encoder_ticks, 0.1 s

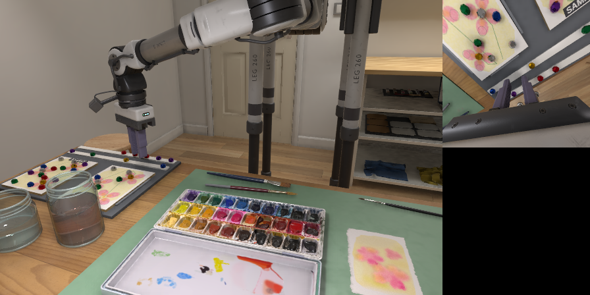R joints 0 94 106 108 92 74 101, 526 -376 46, 0 0 -100, -49 -87 0, 24. Torso joints 627. Base. Camera 1180 48 350, -88 -28 -37, -29 96 -3
2053,3112,3253,3275,3089,2887,3198,24,627,0,0,2048

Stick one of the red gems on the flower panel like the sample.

2071,3106,3262,3311,3106,2882,3140,23,627,0,0,2048
